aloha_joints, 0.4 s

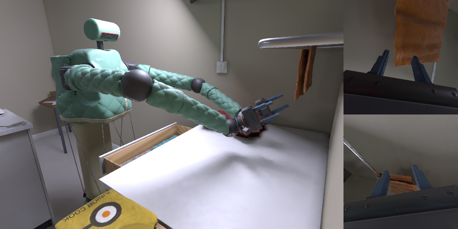R joints 92 19 -122 76 -38 -76 48, 1071 -46 1044, 86 8 50, 50 4 -87, 51. L joints 76 25 -94 68 -52 -65 36, 1122 145 1043, 86 7 50, -50 -4 87, 51. Torso joints 651. Base. Camera 1026 -970 1285, -42 86 -29, 90 43 -4
[1.326, 0.440, -1.639, 1.190, -0.915, -1.135, 0.621, 0.46, 1.601, 0.338, -2.131, 1.329, -0.666, -1.331, 0.838, 0.47, 0.651, 0.000, 0.000, 0.000]

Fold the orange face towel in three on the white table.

[1.327, 0.438, -1.640, 1.192, -0.913, -1.137, 0.615, 0.46, 1.602, 0.343, -2.132, 1.333, -0.668, -1.332, 0.841, 0.47, 0.651, 0.011, 0.040, 0.015]
